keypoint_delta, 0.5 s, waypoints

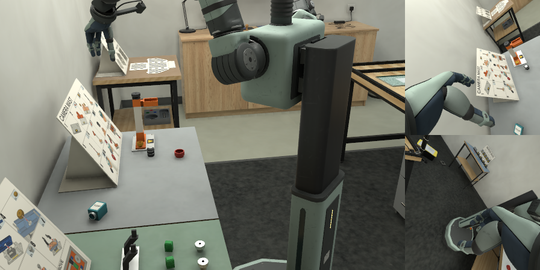R 502 425 1805, -1 100 0, 28 0 -96, 26, tips 12 12 104, 12 66 105, 6 36 62, -8 34 55. L -277 251 1085, 0 100 0, 67 0 -74, 79, tips 13 7 104, 20 -82 106, 5 -86 105, -8 -34 55. Base. Camera 710, -1 42 91, 100 3 0

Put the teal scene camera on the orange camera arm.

R499499499502501496500501505t500499500i500501500m500500500r500500500 L537577431441500507559499498t500487501i500513500m500515500r500500500 B500500500
